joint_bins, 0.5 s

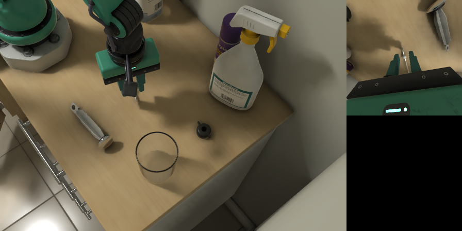R joints -19 10 139 31 37, 272 94 52, 0 0 -100, -31 -95 0, 26. Camera 641 -111 743, -34 30 -89, 62 78 3

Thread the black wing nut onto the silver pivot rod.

126 137 128 119 130 60
